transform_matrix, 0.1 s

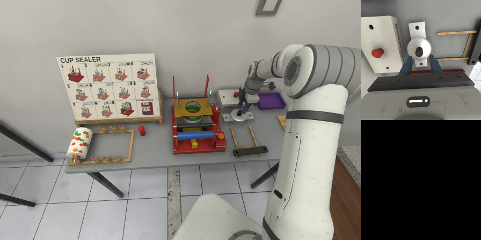R 614 267 98, 0 1 -100, -74 -67 0, 44. Base. Head 36 53. Camera -16 194 736, 48 35 -80, 59 -81 0
matrix: 0.669 -0.743 -0.002 0.614 -0.743 -0.669 0.007 0.267 -0.007 -0.003 -1.000 0.098; gripper: 0.044
base: 0.000 0.000 0.000
head: 0.633 0.933

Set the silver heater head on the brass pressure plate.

matrix: 0.669 -0.744 0.003 0.620 -0.744 -0.668 0.008 0.267 -0.004 -0.008 -1.000 0.097
